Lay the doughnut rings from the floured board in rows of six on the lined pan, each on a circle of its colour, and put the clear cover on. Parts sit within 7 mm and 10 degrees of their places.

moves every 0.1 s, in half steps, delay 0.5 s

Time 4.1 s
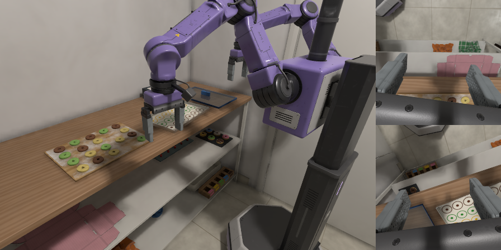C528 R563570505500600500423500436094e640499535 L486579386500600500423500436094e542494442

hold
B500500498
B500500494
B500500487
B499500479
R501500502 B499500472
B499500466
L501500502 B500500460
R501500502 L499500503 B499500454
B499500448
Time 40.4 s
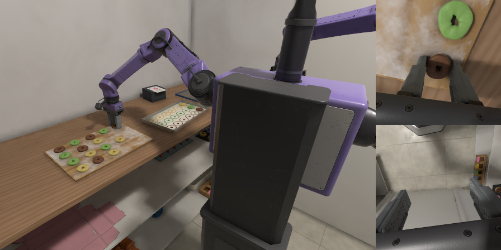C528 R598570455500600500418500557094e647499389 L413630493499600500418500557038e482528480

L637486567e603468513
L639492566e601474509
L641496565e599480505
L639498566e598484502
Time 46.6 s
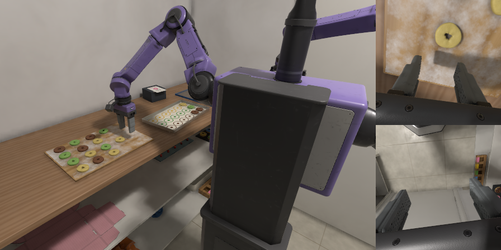C528 R598570455500600500418500557094e647500389 L433622467501600500418501557053e494509473

hold
L500520500
L500540500
L500550500
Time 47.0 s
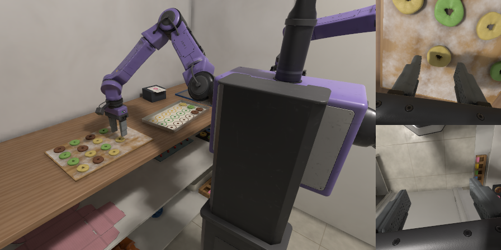C528 R598570455500600500418500557094e647499389 L427622461500600500418500557053e489511472

L500548500
L500534500
L502522499
hold
hold
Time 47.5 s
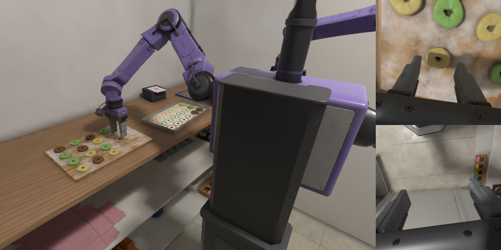C528 R598570455500600500418500557094e647499389 L427624461500600500418500557053e487512472

hold
L500500500500498500484
hold
hold
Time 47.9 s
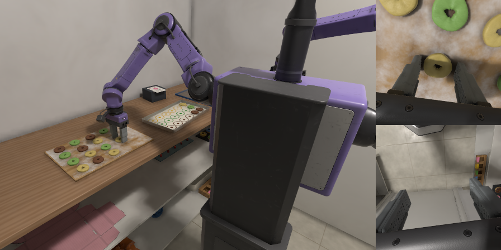C528 R598570455500600500418500557094e647499389 L427630461500600500418500557053e484515472

hold
L500496500
L502482504
L505464511
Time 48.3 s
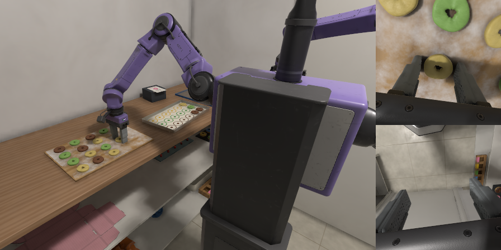C528 R598570455500600500418500557094e647499389 L427631461500600500418500557043e484515472

L521448532
L536442558e567470513
L556450588e582474521
L570464610e589482524
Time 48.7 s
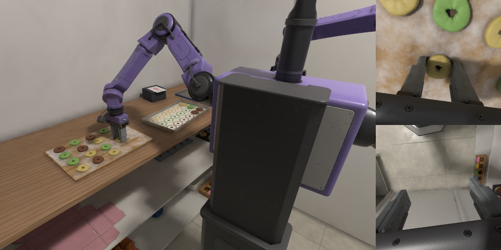C528 R598570455500600500418500557094e647499389 L427631461500600500417500556039e484515472

L578478626e587490525
L583488633e582496525
L584492634e578502525
L584496634e573508524
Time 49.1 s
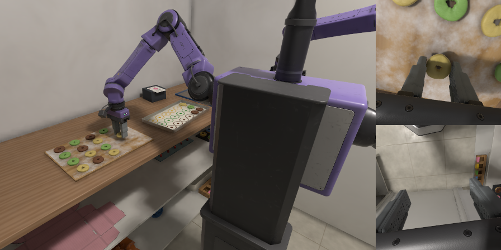C528 R598570455500600500418500557094e647499389 L429625465500600500417500556038e489511473

L584498634e568514524
L585500636e563520522
L585500636e558524522
L585502636e552528523
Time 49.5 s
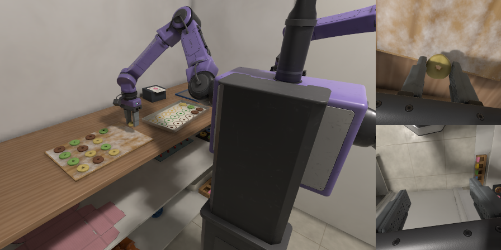C528 R598570455500600500418500557094e647499389 L440620482500600500417500556038e503509477

L585504636e546534524
L584504634e540538525
L584506634e536544527
L584506634e530548527
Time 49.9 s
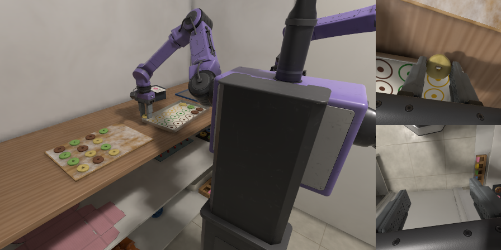C528 R598570455500600500418500557094e647499389 L453619503500600499417500556038e514511481

L584508634e522554529
L583508633e515560529
L576508623e507562528
L568508607
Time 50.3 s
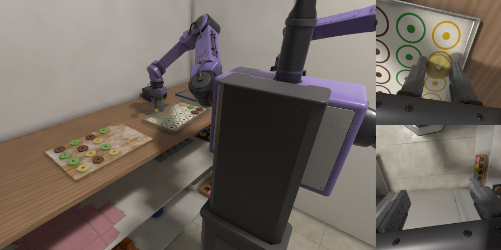C528 R598570455500600500418500557094e647499389 L466620524500600499417500556038e522516484

L551506582
L535504556
L519500533
hold
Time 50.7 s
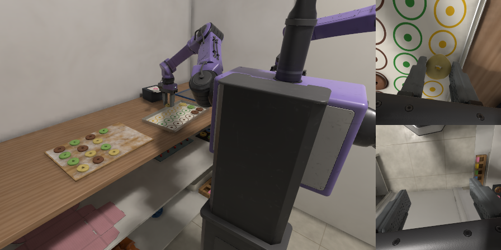C528 R598570455500600500418500557094e647499389 L479621544500600499417500556038e526524489

hold
L501500502
hold
hold
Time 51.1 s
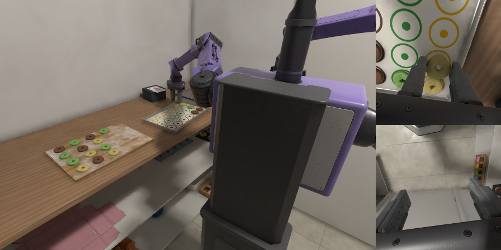C528 R598570455500600500418500557094e647500389 L488622558500600499417500556038e526532492

L500522500
L500544500502502499500
L499554498
L498550501
L500536500
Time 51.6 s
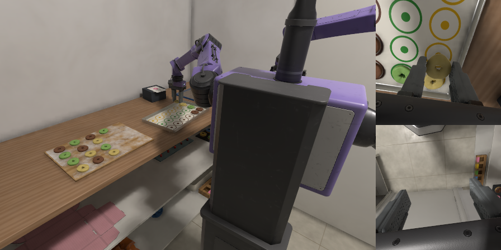C528 R598570455500600500418500557094e647500389 L489622560500600500417500556038e525533493

L500522500501500502515
hold
hold
hold
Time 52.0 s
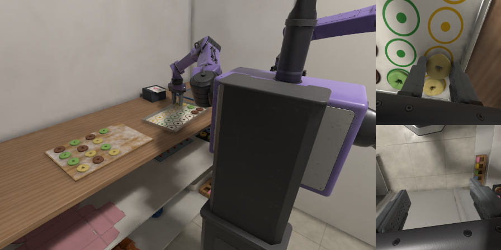C528 R598570455500600500418500557094e647500389 L489628560500600500418500557038e525536493

L499496498
L496482497
L491462491
L473446473e501458488
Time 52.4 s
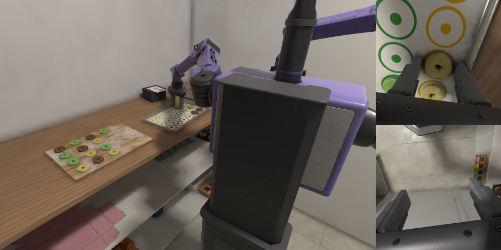C528 R598570455500600500418500557094e647500389 L489632561500600501418499557053e524538494

L451438453e497442481
L425446428e489440479
L405458411e476442479
L390476399e465450480
L385486393e456456480
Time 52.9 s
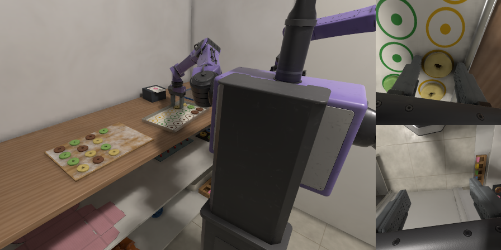C528 R598570455500600500418500557094e647500389 L488630560500600501418499557053e525537494

L383492389e451464483
L383496389e444470483
L383498389e440478484
L383500389e435484484
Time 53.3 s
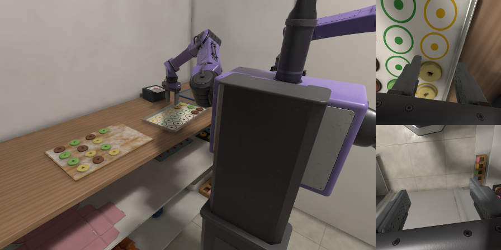C528 R598570455500600500418500557094e647500389 L479622552500600501418499557053e523528491

L383502389e431488484
L383502389e428494483
L383502389e423498481
L385504388e422504479
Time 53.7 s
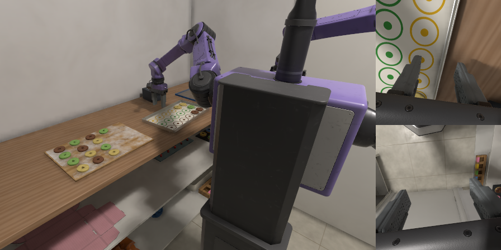C528 R598570455500600500418500557094e647500389 L461620536500600501418499557053e516522488

L385506388e418510477
L383506389e416516476
L383508389e412524473
L384508391e416528471
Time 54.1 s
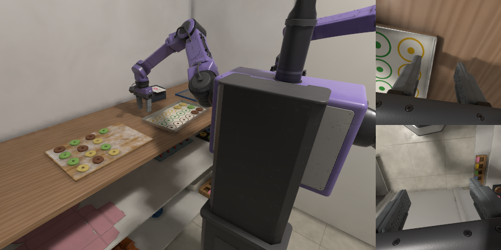C528 R598569455500600500418500557094e647499389 L443620519500600501418500557053e506519485

L395508399
L407506410
L430506433
L451504453
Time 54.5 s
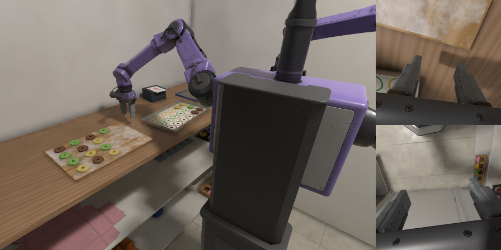C528 R598570455500600500418500557094e647500389 L425620502500600501418500557053e493520482

L473502473
L486500487
hold
hold
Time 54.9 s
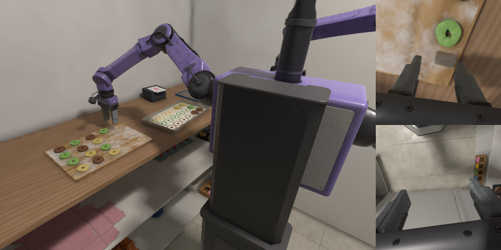C528 R598570455500600500418500557094e647499389 L409622487500600501418500557053e481524477

hold
hold
L502520499
L502540499
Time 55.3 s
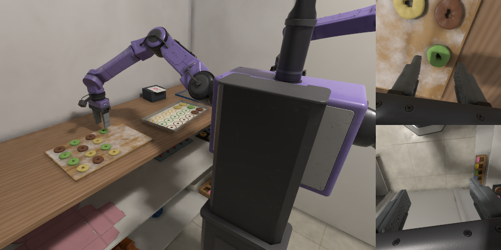C528 R598570455500600500418500557094e647499389 L402622481500600501418500557053e476527475

L501552497
L499548498
L500534500
L500520500
hold
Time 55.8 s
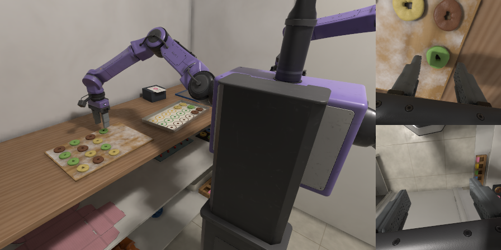C528 R598570455500600500418500557094e647499389 L402622481500600501418499557053e476527475

hold
hold
L500500500500500500482
hold
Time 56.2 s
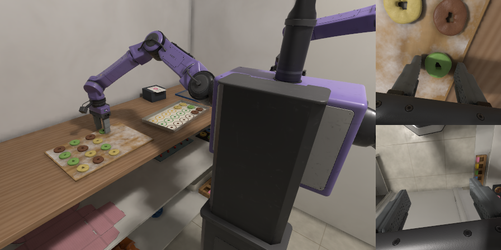C528 R598570455500600500418500557094e647499389 L402630480500600500418500557053e473530475

hold
hold
L503498501
L504484503
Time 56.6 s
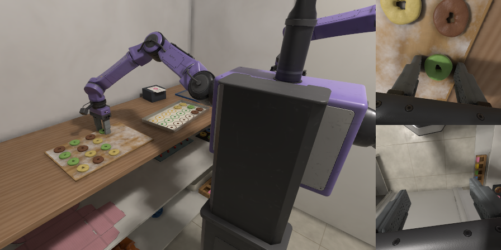C528 R598570455500600500418500557094e647499389 L402631480500600500418500557053e473531475

L511466508
L529448521
L552442536
L580450556e574450525
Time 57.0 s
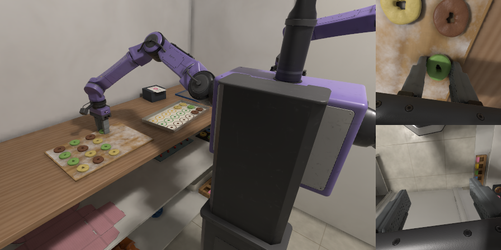C528 R598570455500600500418500557094e647499389 L402631480500600500418500557037e473531475

L601462570e587454530
L615476580
L622486586
L623492588499500498500
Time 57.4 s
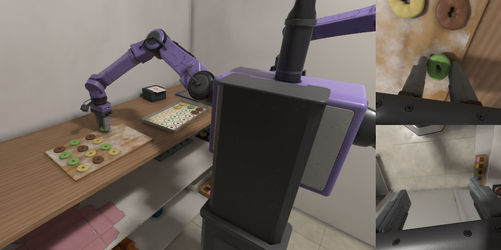C528 R598570455500600500418500557094e647499389 L404626482500600501418499557036e475528475

L623496588
L623498588e589484520
L623498588e590490517
L625500587
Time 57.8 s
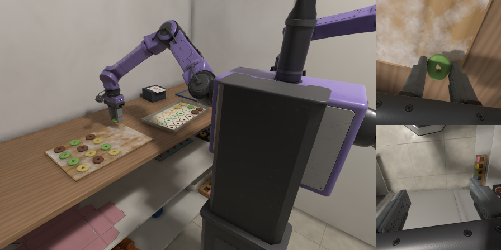C528 R598570455500600500418500557094e647499389 L419620492499600501418499557036e487521479

L625502587
L623502588
L623502588e576508508
L623504588e576512508
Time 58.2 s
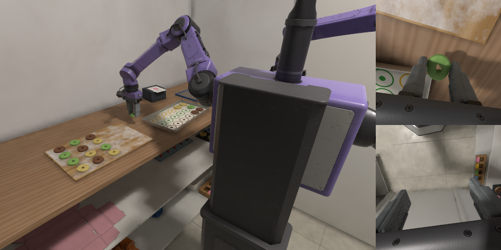C528 R598569455500600500418500557094e647499389 L438620506500600500418499557036e501516482

L623504588e574518509
L623506588
L623506588
L623508588
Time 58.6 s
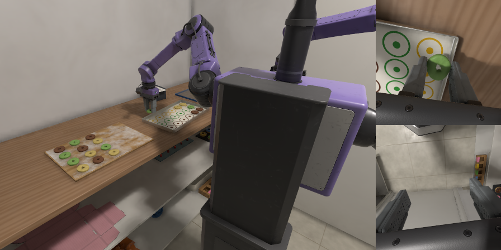C528 R598570455500600500418500557094e647499389 L456620519500600500418499557036e514516484

L622508586e553532507
L612508580e547534508
L600506568e539534510
L576504553
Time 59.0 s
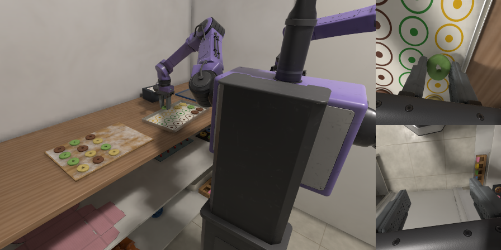C528 R598570455500600500418500557094e647499389 L475620533500600500418500557036e526518485

L553504538
L531502520
hold
hold
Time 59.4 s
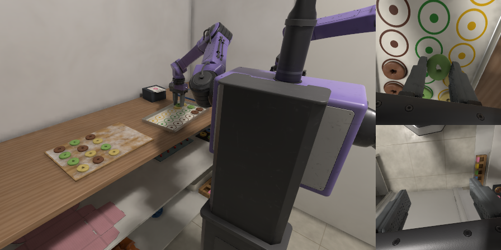C528 R598570455500600500418500557094e647500389 L493622545500600500418500557036e534522486

hold
hold
L500522500
L498544501
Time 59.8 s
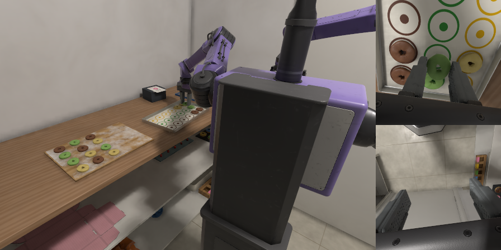C528 R598570455500600500418500557094e647499389 L502622551500600500418500557036e538526487

L500554500
L500550500
L500534500
L499522498500500500517
hold
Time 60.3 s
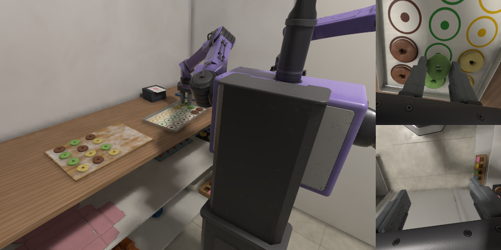C528 R598570455500600500418500557094e647499389 L502623551500600500418500557036e538526487

hold
L500502500
L500498500
L498482496
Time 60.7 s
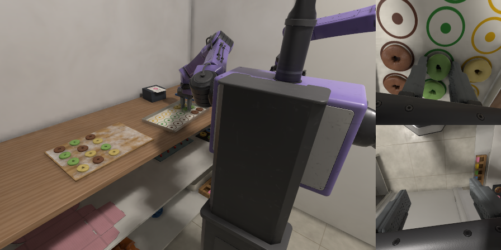C528 R598570455500600500418500557094e647499389 L502631551500600500418500557036e537530489

L495464489500498500500
L483446471500494500500e510458479
L466438448500490500500e510446470
L447446417500486500500e507438465
L432460393500482500500e497436463
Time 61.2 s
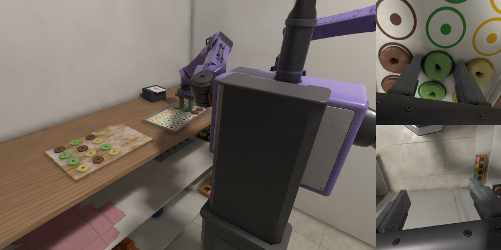C528 R598570455500600500418500557094e647499389 L502632551500600500418500557053e536531490

L424476377500482500500e489440465
L418486371498482501500e482446469
L417492367498482501500e476452474
L417494367498482501500e470458477
